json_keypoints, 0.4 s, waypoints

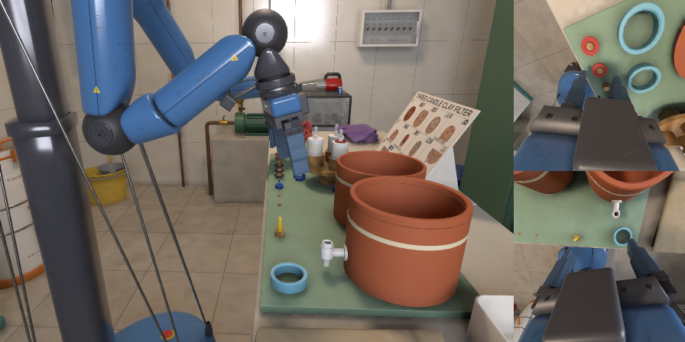R 354 -300 1027, 22 -4 -97, -10 -99 2, 94. L 558 330 873, 0 0 -100, 65 -76 0, 44. Base. Camera 117 -882 1223, 26 91 -33, 96 -28 -1
{"right": {"points": [327.4, -295.5, 1143.5, 360.2, -243.7, 1025.7, 348.3, -357.1, 1027.7]}, "left": {"points": [557.8, 330.1, 993.3, 579.1, 305.9, 873.3, 537.3, 354.7, 873.3]}, "base": [0.0, 0.0, 0.000]}

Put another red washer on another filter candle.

{"right": {"points": [327.5, -295.6, 1143.5, 360.3, -243.8, 1025.6, 348.4, -357.1, 1027.6]}, "left": {"points": [559.3, 329.6, 955.3, 579.4, 305.1, 835.2, 537.6, 353.9, 835.4]}}
